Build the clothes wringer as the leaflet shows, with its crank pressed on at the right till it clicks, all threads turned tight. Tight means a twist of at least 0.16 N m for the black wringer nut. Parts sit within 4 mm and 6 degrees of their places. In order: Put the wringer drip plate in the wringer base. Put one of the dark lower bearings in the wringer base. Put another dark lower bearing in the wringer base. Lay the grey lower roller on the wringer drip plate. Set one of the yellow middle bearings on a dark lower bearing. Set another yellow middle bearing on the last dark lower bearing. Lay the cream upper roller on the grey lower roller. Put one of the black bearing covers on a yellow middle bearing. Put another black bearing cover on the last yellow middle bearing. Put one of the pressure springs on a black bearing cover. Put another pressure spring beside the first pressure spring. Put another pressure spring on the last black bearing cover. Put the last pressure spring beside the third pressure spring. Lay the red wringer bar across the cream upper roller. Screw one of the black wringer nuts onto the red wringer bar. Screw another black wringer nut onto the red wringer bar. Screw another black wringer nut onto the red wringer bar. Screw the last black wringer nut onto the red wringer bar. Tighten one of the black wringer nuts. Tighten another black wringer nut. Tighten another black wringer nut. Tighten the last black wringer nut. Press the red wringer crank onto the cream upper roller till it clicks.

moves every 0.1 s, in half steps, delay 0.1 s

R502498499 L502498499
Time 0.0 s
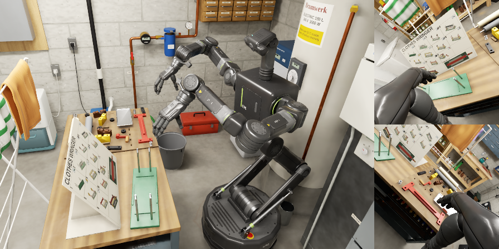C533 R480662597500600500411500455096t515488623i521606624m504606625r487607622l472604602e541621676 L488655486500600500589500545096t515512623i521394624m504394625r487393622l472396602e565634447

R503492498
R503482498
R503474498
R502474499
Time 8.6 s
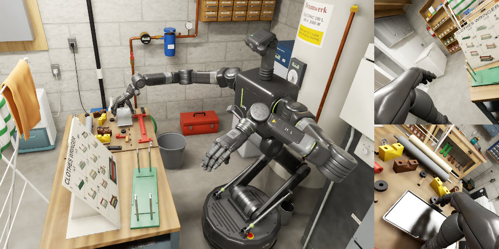C533 R412706604500600500403500474094t515492624i524599625m506603625r490540566l479539560e506661647 L532650429473594479574534558096t515512623i521394624m504394625r487393622l472396602e631642423

R503502501i500495500m500495500
R502498499t500501500i500501500m500495500
Rm500495500
Rt500508501i500496500m500498500 L503498501
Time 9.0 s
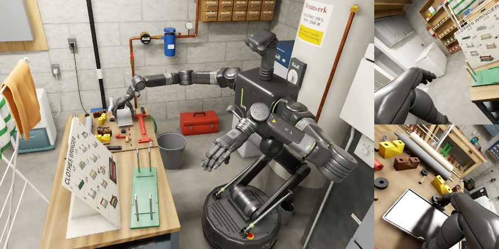C533 R412708604500600500403500474089t515494624i524598625m506597625r490540566l479539560e506662647 L532650429473594479574534558096t515512623i521394624m504394625r487393622l472396602e631642423

Rt500518502i499491501m500495500r500501498l500500498
Rt501526501i499488501m500492500r500500497
R503496501t501527501i499486501m500489500r500500497l501500497
Rm500488500r500500497
Rt501525501r500500497l501501497
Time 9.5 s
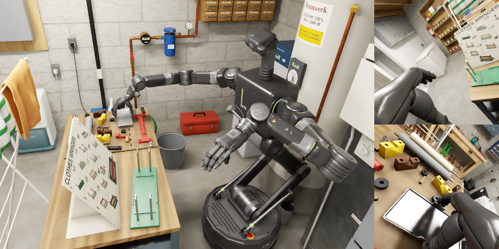C533 R412708604500600500403500474085t515497624i524597625m506597625r490540563l479539557e506662646 L532650429473594479574534558096t515512623i521394624m504394625r487393622l472396602e631642423

R503492501r500500497
R504474500r500500497l500500498e500486504
R507454493m500489500r500500497l500500498e499478505
R527448474500502500500
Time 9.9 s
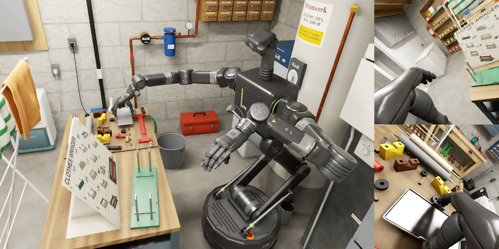C533 R413704604500600500403500474085t515497624i524596625m506597625r490540560l479539554e506660647 L532650429473594479574534558096t515512623i521394624m504394625r487393622l472396602e632642423

R549458454500504500500r500501497l500501498
R568474435500506500500
R577486423500506500500
R581492418500506500500r500501499l500501499
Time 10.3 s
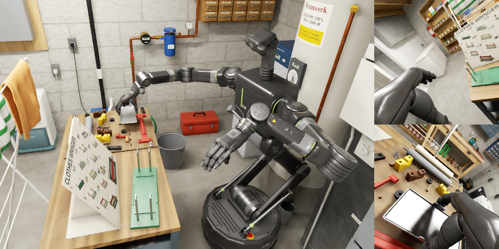C533 R423699594500600500403500477085t515497624i524596625m506597625r490541557l479540552e507658650 L533650429473594479574534558096t515512623i521394624m504394625r487393622l472396602e632642423

R583492417500506500500
R584494416500508500500
R584494418500508500500r499501499l500501499e485506476
R584494416499506498500
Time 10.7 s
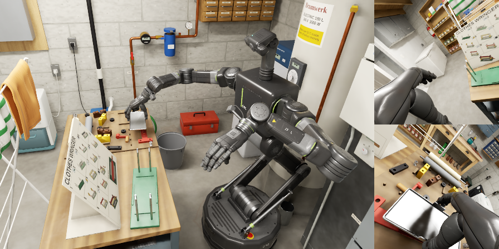C533 R440698577499600500402499482085t515497624i524596625m506597625r490541556l478541551e507660649 L533650429473594479574534558096t515512623i521394624m504394625r487393622l472396602e632642423

R583492417499506498500
R584494416500506500500
R584498418500506500500
R582502419500506500500
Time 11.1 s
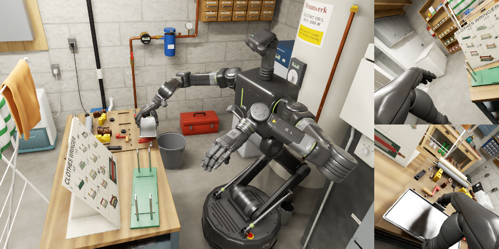C533 R457697559499600500401499487085t515497624i524596625m506597625r490542556l478542551e503663640 L533650429473594479574534558096t515512623i521394624m504394625r487393622l472396602e631642423

R575506426500506500500e479516431
R561506439500506500500
R543504460
R525502480499502498500
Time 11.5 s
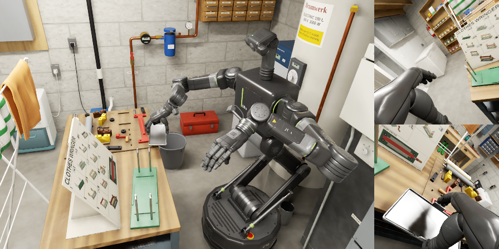C533 R472699544498600500400498491085t515497624i524596625m506597625r490542556l478542551e498668624 L533650429473594479574534558096t515512623i521394624m504394625r487393622l472396602e632642423

hold
hold
R501498502
hold
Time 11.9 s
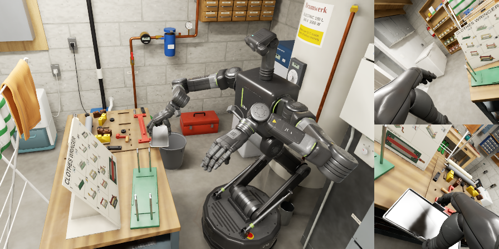C533 R473699543499600499400499492085t515497624i524596625m506597625r490542556l478542551e498668623 L533650429473594479574534558096t515512623i521394624m504394625r487393622l472396602e632642423

B503498503
B512492512
B526483525
B538476536
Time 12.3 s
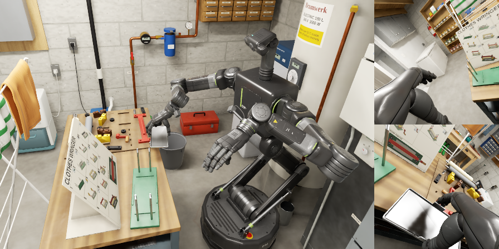C533 R471698541498600499401498490085t515497624i524596625m506597625r490542556l478542551e495668622 L534650428473594478573535559096t515512623i521394624m504394625r487393622l472396602e631642423

B546471544
B549469546
B547470545
B541475539
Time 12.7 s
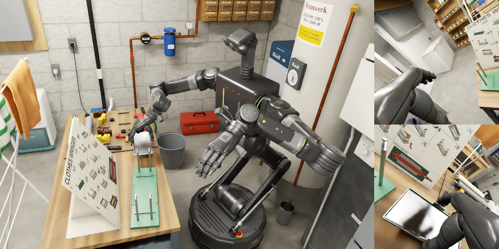C533 R447700523500600500403500476085t515497624i524596625m506597625r490542556l478542551e459668607 L524650420477594475564534569096t515512623i521394624m504394625r487393622l472396602e624642431

B532481531
B518489518
hold
hold
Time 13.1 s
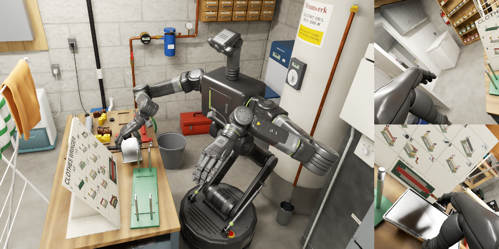C533 R439699514500600499405499469085t515497624i524596625m506597625r490542556l478542551e446668599 L523650416479594473559534573096t515512623i521394624m504394625r487393622l472396602e622641433

hold
hold
hold
hold
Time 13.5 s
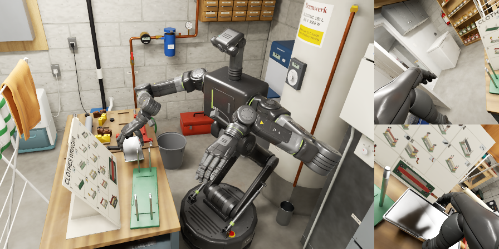C533 R441699514499600499405499470085t515497624i524596625m506597625r490542556l478542551e446668600 L525650416478594473559535573096t515512623i521394624m504394625r487393622l472396602e622641433

hold
Rt501524501i499485502r500501500
hold
hold
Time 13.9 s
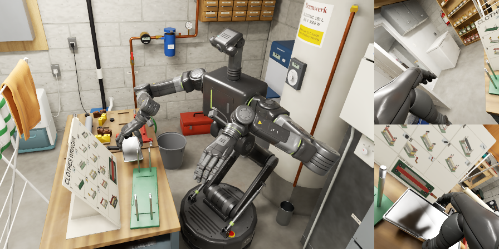C533 R440699515499600499405499470085t515497624i524596625m506597625r490542556l478542551e446668600 L524650416478594473559534573096t515512623i521394624m504394625r487393622l472396602e621641433

R500476500
R502448496
R505416492e489462460
R506402491500502500500e484432458
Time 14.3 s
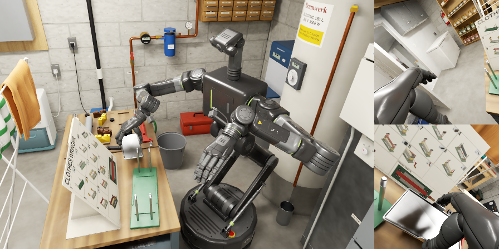C533 R441690513499600499405499470085t515497624i524596626m506597625r490543556l478542551e445664597 L524650416478594473559534573096t515512623i521394624m504394625r487393622l472396602e621641433

R505396490e483406464
R505406490e489398467
R508432486e496418467
R511460477500502500500e501440460
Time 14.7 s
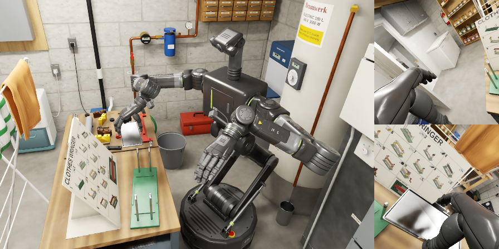C533 R442672511499600499404499471085t515497624i524596626m506597625r490543556l478542551e443649593 L524650416478594473559534573096t515512623i521394624m504394625r487393622l472396602e621641433

R518482456500504500500e505450443
R525490438498506501500e511448423
R534494418498506501500e521448403
R540494405498508501500e533444389
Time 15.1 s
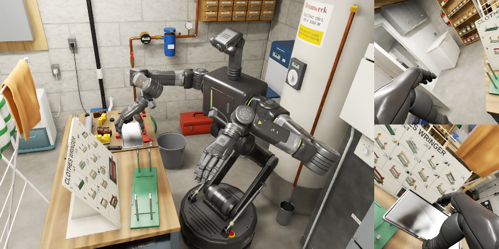C533 R446669500499600499404499474085t515497624i524596626m506597625r490543556l478542551e444637584 L524650416478594473559534573096t515512623i521394624m504394625r487393622l472396602e621641433

R544494399497508499500e544458380
R544496399498508501500e552482377
R544500399498508501500e561496376
R542502400498510501500e567502384
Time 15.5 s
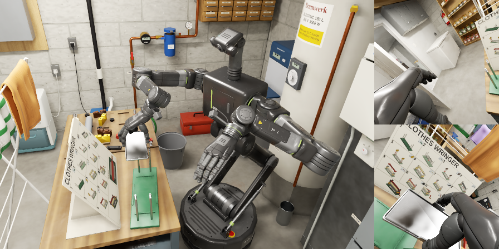C533 R455668478498600499402498479085t515497624i524596626m506597625r490543556l478542551e451629563 L524650416478594473559534573096t515512623i521394624m504394625r487393622l472396602e621641433

R536502410498508501500e570502399
R531506425498506501500e567504414
R523512446
R515522467497502499500
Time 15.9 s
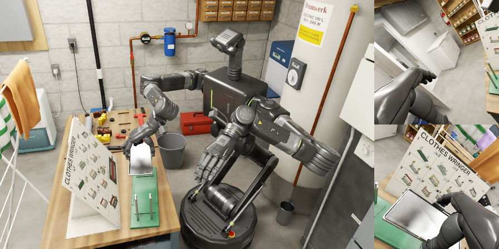C533 R462669460498600499401498485085t515497624i524596626m506597625r490543556l478542551e463629544 L524650416478594473559534573096t515512623i521394624m504394625r487393622l472396602e621641433

R510548482497502499500
R506572487498502501500
R507592489
R507596489500502500500
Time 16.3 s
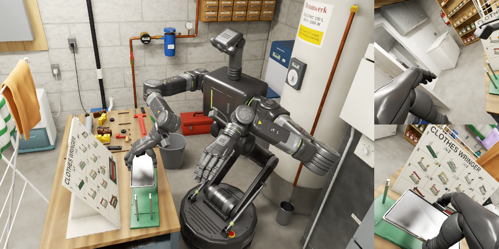C533 R464681455498600499401498486085t515497624i524596626m506597625r490543556l478542551e468634538 L524650416478594473559534573096t515512623i521394624m504394625r487393622l472396602e621641433

R506580491
R505556497
R501526502
R500508504
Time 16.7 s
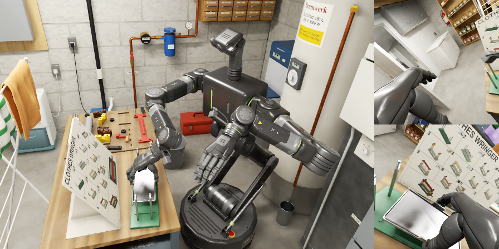C533 R465697452498600499401498487085t515497624i524596626m506597625r490543556l478542551e470645535 L524650416478594473559534573096t515512623i521394624m504394625r487393622l472396602e621641433

hold
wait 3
R499498505
hold
hold
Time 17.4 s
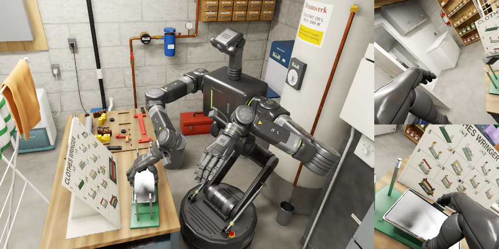C533 R464697453498600499401498487085t515497624i524596626m506597625r490543556l478542551e470645536 L524650416478594473559534573096t515512623i521394624m504394625r487393622l472396602e621641433

R501498506
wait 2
R500522504498500501500
R502544503497502502500
R502554503
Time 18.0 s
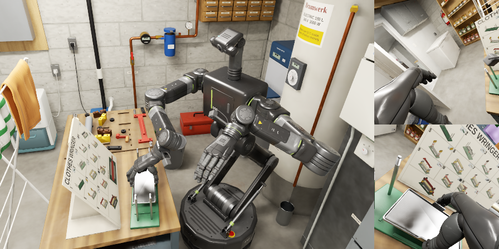C533 R465700453498600498401497487085t515497624i524596626m506597625r490543556l478542551e469646536 L524650416478594473559534573096t515512623i521394624m504394625r487393622l472396602e621641433

R501544502
R500534504
R501524506
R500512504
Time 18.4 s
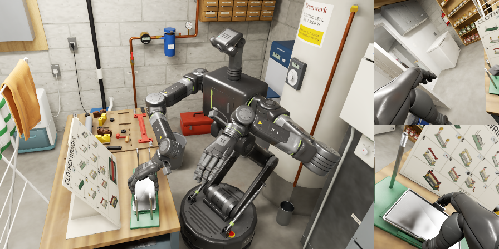C533 R465709453497600497401497488085t515497624i524596626m506597625r490543556l478542551e470652536 L524650416478594473559534573096t515512623i521394624m504394625r487393622l472396602e621641433

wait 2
R502498503t501518501i499489501m500492500
Rt500506501i500496501m500497500
Rt500499500i500501500m500501500
Rt500499500
Rt500499500i500502500m500502500
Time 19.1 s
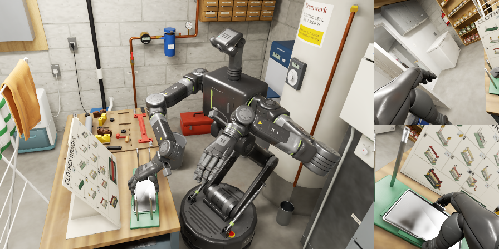C533 R465710453497600497401497488087t515495624i524597626m506597625r490543556l478542551e471653536 L524650416478594473559534573096t515512623i521394624m504394625r487393622l472396602e621641433

R500492504t500499500i500502500m500503500
R499472505t500495500i500505500m500506500r500499501l500499501
R494450513t500494499i500506499m500507500r500499502e499470498
R483432534497498499500i500505499r500498506l501498505
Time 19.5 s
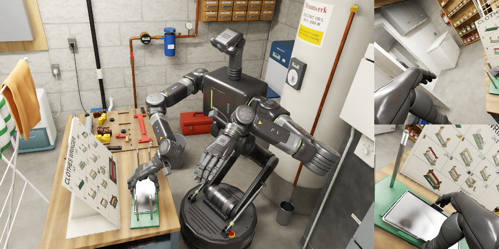C533 R465708453497600497401497488094t515492624i524601625m506601625r490543556l478542551e470652536 L524650416478594473559534573096t515512623i521394624m504394625r487393622l472396602e621641433

R470422558497496499500m500503500r500499504l501499503 L500498504
R461420571495494499500r500498504l501499506
R459416574495494499500r500498503
R461416575495494499500r500499503l500499504e455458568
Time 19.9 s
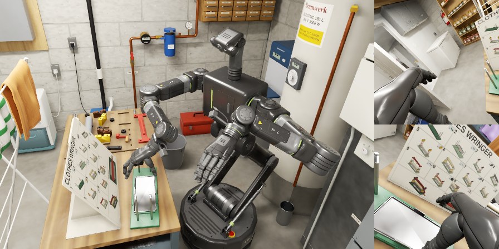C533 R458691464498600494401497485096t515488623i524606624m506606625r490540562l479540556e457642550 L524650416478594473559534573096t515512623i521394624m504394625r487393622l472396602e621641433

R460416573496494498500l500500502e462456565
R464428569496494498500r500500502
R468444562496496498500r500500502
R475470551497496499500r500501501
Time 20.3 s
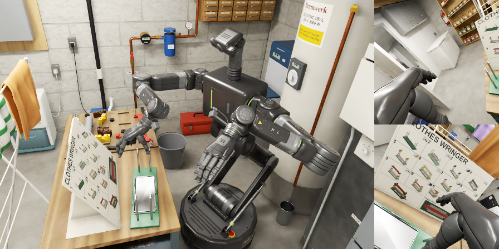C533 R451676476499600491402497481096t515488623i524606624m506606625r490539564l478539559e450635562 L524650416478594473559534573096t515512623i521394624m504394625r487393622l472396602e621641433

R474488546497496499500r500501501
R468504559496496498500
R458512577493494497500e477514582
R448516595493492497500e479516604
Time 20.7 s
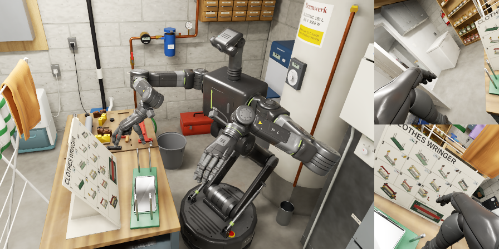C533 R445673486500599488402497478096t515488623i524606624m506606625r490540566l478540559e446636575 L524650416478594473559534573096t515512623i521394624m504394625r487393622l472396602e621641433

R443516603493492497500e487516613
R441516604492492498500
R443518603492492498500
R444520604493492497500
